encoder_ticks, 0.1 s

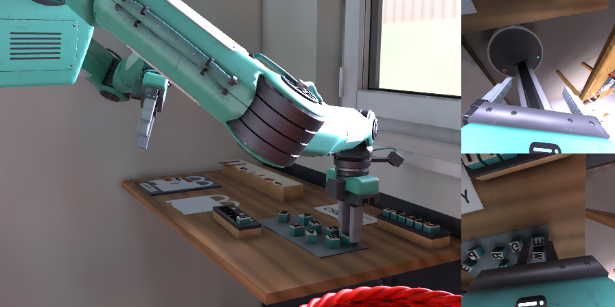R joints 34 47 -51 89 -125 82 41, 566 -359 28, 1 1 -100, -18 -98 -1, 23. L joints 54 17 -80 123 80 -90 74, 274 -56 208, -39 -21 -89, -38 -85 37, 110. Torso joints 726. Camera -212 -1104 393, 55 82 -19, 83 -56 -1
2434,2584,1473,3058,631,2980,2517,23,2663,2238,1139,3444,2963,1026,2892,110,726

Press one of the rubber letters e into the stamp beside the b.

2437,2588,1474,3065,634,2986,2520,0,2663,2238,1139,3444,2963,1026,2892,110,726
